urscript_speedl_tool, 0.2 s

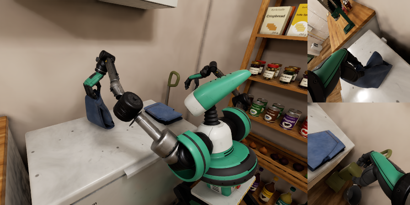R 306 379 1058, -4 100 5, -81 -6 58, 46, tips 14 16 124, 21 77 126, 4 78 126, -12 78 122, -27 80 109. L -300 357 765, 11 99 7, 80 -13 58, 6, tips 15 -27 125, 21 -48 125, 5 -48 126, -13 -47 122, -27 -49 109. Base. Camera 1420, 3 44 90, 100 -8 0

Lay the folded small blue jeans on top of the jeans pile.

speedl(in_tool([0.000, 0.000, 0.000, 0.00, 0.00, 0.00]), a=5) # right
rq_move(133) # right
set_thumb([0.000, 0.000, 0.000]) # right
set_index([0.000, 0.000, 0.000]) # right
set_middle([0.000, 0.000, 0.000]) # right
set_ring([0.000, 0.000, 0.000]) # right
set_little([0.000, 0.000, 0.000]) # right
speedl(in_tool([-0.003, 0.053, -0.010, 0.03, -0.02, 0.02]), a=5) # left
rq_move(255) # left
set_thumb([0.000, 0.000, 0.000]) # left
set_index([0.000, 0.000, 0.000]) # left
set_middle([0.000, 0.000, 0.000]) # left
set_ring([0.000, 0.000, 0.000]) # left
set_little([0.000, 0.000, 0.000]) # left
set_base([0.000, 0.000, 0.00])
